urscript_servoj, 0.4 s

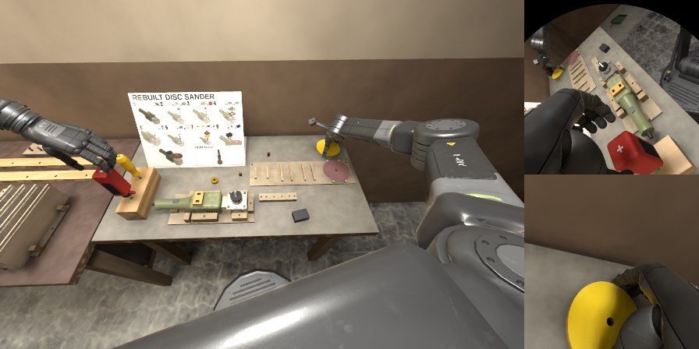R joints 71 52 -103 61 49 -46 83, 564 -505 16, 0 0 -100, 70 -71 0, 96, tips 15 -16 121, 21 104 125, 4 105 125, -13 106 121, -28 104 103. L joints 72 44 -52 62 104 -109 -89, 494 318 252, 0 0 -100, 35 94 0, 62, tips 15 -8 124, 21 -85 125, 4 -86 125, -12 -86 122, -28 -88 109. Torso joints 358. Base. Head -17 53. Camera 66 -22 641, 56 -18 -81, -30 -95 0
servoj([1.2400, 0.9016, -1.7906, 1.0707, 0.8526, -0.8039, 1.4534]) # right
rq_move(0) # right
set_thumb([0.015, -0.016, 0.121]) # right
set_index([0.021, 0.104, 0.125]) # right
set_middle([0.004, 0.105, 0.125]) # right
set_ring([-0.013, 0.106, 0.121]) # right
set_little([-0.028, 0.104, 0.103]) # right
servoj([1.2639, 0.7763, -0.9020, 1.0756, 1.8237, -1.8940, -1.5586]) # left
rq_move(89) # left
set_thumb([0.015, -0.008, 0.124]) # left
set_index([0.021, -0.085, 0.125]) # left
set_middle([0.004, -0.086, 0.125]) # left
set_ring([-0.012, -0.086, 0.122]) # left
set_little([-0.028, -0.088, 0.109]) # left
set_torso([0.358])
set_base([0.000, 0.000, 0.0000])
set_head([-0.3036, 0.9335])

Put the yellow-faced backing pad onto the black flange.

rq_move(16) # right
set_thumb([0.015, -0.009, 0.123]) # right
set_index([0.021, 0.104, 0.124]) # right
set_middle([0.004, 0.102, 0.126]) # right
set_ring([-0.013, 0.100, 0.121]) # right
set_little([-0.028, 0.101, 0.104]) # right
set_thumb([0.016, -0.008, 0.124]) # left
set_index([0.021, -0.086, 0.125]) # left
set_little([-0.028, -0.087, 0.109]) # left
set_base([0.000, 0.000, 0.0004])
